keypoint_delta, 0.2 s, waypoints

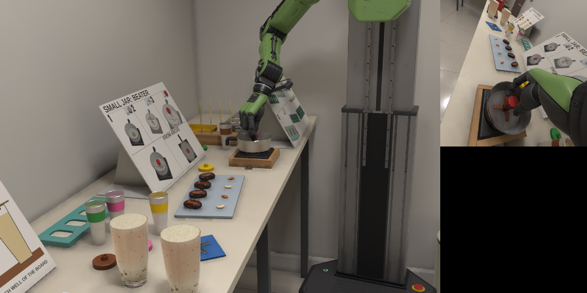R 97 417 1540, 0 100 0, -72 0 -69, 5, tips -3 34 125, 32 63 126, 7 44 71, -10 41 62. Base. Camera 510, -1 28 96, 100 5 0

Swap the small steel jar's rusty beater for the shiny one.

R500500500507500506494500493t509493500i492508500m500500500r500500500
